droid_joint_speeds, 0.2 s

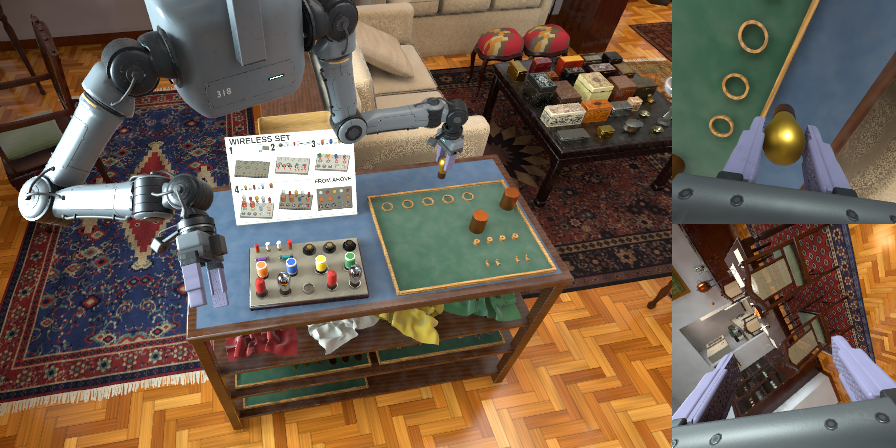R joints 12 52 -24 135 -8 -79 -5, 524 -291 1295, 85 -22 -47, -37 38 -85, 94. L joints 1 3 79 88 -22 -92 28, 151 638 942, 0 0 -100, -100 9 0, 40. Torso joints 665. Base. Camera 1038 -325 2030, -57 33 -75, 50 86 0

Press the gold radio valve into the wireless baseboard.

[-0.01, 0.00, 0.01, 0.00, 0.00, 0.00, 0.00, 0.00, 0.10, -0.07, -0.25, 0.33, 0.08, -0.31, 0.16, 0.64, -0.001, 0.000, 0.000, 0.00]
